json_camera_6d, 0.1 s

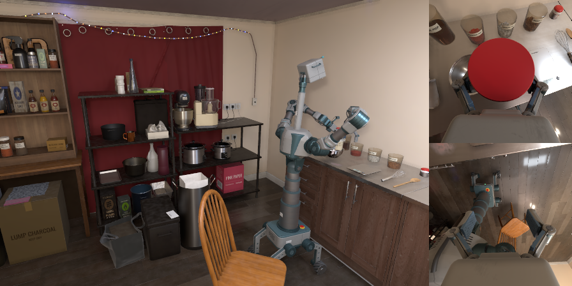R 1005 -21 1940, 0 96 28, 34 26 -90, 96. L 1099 -79 2288, 78 57 24, 10 27 -96, 85. Base. Camera 821, 0 -96 -28
{"right": {"position": [1.005, -0.021, 1.940], "rotation": [0.941, -0.092, 0.325, 0.338, 0.265, -0.903], "gripper": 0.096}, "left": {"position": [1.099, -0.079, 2.288], "rotation": [0.614, -0.774, -0.152, 0.102, 0.269, -0.958], "gripper": 0.085}, "base": [0.000, 0.000, 0.000]}

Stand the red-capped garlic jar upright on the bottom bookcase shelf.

{"right": {"position": [1.005, -0.021, 1.939], "rotation": [0.941, -0.094, 0.325, 0.338, 0.266, -0.903], "gripper": 0.096}, "left": {"position": [1.098, -0.081, 2.286], "rotation": [0.613, -0.775, -0.153, 0.102, 0.270, -0.957], "gripper": 0.076}, "base": [-0.045, 0.040, 0.000]}
